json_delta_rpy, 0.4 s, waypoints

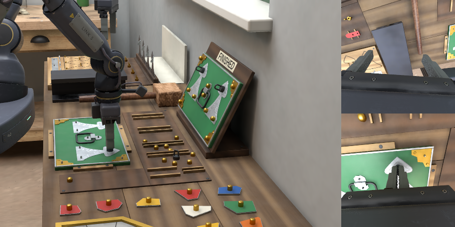R 446 -57 29, 0 0 -100, 33 -95 0, 3. L 330 450 228, 0 0 -100, 0 -100 0, 110. Base. Camera 775 -1411 590, -12 94 -32, 99 13 1

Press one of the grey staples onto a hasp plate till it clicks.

{"right": {"position": {"x": 0.2, "y": 0.1, "z": 0.3}, "rotation": {"roll": 0.0, "pitch": 0.0, "yaw": 0.1}, "grip": 0.15}, "left": {"position": {"x": 0.1, "y": 0.0, "z": 0.0}}, "base": {"forward": -0.1, "left": -0.1, "turn_left": 0.0}}
